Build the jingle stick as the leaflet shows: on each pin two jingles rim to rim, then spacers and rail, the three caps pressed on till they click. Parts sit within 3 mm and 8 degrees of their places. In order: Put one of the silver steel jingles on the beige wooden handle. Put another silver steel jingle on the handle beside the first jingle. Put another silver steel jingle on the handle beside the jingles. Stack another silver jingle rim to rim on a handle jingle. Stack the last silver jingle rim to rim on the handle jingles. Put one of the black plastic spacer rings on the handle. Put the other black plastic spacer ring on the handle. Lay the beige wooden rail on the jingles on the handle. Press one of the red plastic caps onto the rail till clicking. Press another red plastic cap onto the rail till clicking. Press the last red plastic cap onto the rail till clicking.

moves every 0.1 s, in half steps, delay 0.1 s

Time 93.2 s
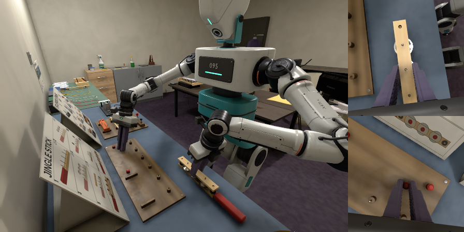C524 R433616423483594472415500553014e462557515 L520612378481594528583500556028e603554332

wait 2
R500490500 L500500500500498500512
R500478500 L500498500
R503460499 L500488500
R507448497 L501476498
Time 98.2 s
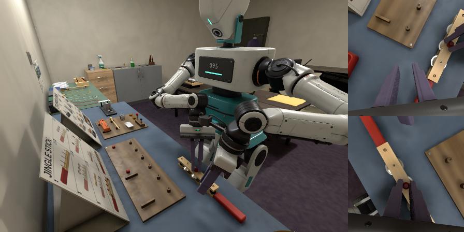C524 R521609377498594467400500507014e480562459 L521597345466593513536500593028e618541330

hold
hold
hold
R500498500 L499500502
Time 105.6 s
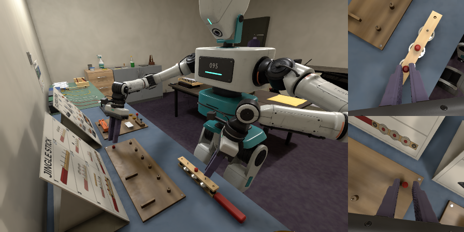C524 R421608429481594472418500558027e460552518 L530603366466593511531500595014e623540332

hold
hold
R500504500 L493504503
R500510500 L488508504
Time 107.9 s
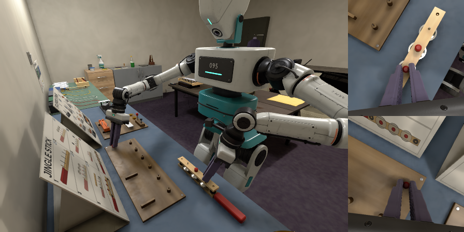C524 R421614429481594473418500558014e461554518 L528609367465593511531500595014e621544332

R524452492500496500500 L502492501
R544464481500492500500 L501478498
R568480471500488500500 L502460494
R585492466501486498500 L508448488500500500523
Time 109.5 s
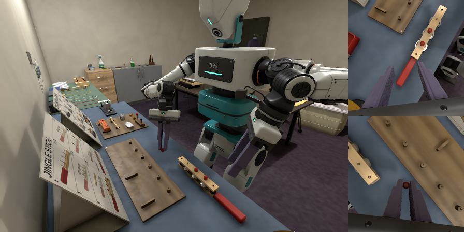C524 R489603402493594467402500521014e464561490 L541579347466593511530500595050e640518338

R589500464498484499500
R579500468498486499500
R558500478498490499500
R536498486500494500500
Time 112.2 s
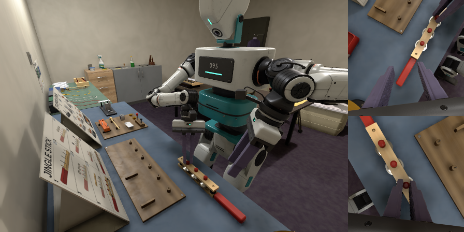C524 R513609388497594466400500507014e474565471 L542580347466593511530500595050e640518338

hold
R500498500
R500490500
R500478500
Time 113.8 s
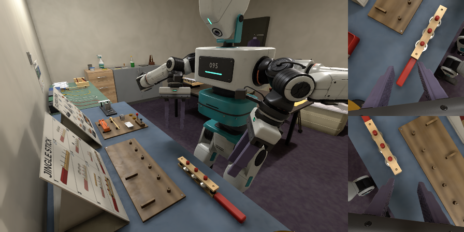C524 R500580409498594466400500507050e459546485 L541579347466593511530500595050e640518338

hold
hold
hold
hold
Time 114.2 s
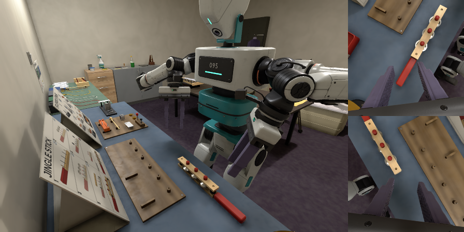C524 R500580409498594467400500507050e458546485 L541580347466593511530500595050e640518338

hold
hold
hold
hold
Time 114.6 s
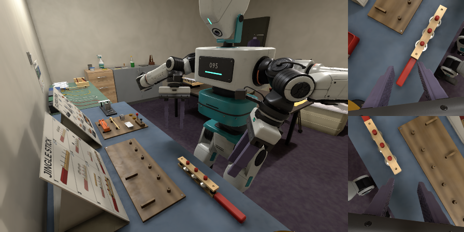C524 R500580409498594467400500507050e458546485 L541580347466593511530500595050e640518338

done
